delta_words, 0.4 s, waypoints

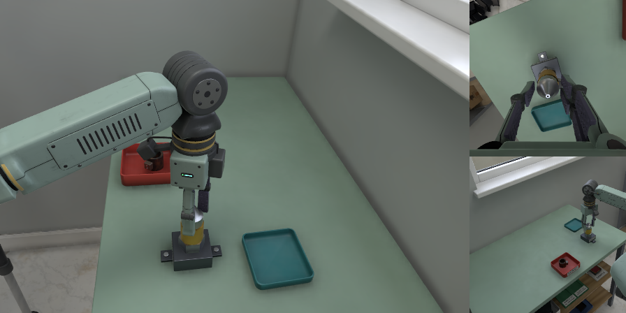R -35 463 454, 0 100 0, 12 0 99, 47. Camera 573, 5 59 80, 100 -8 0

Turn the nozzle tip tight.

R right 0 tipaway 0 close 47
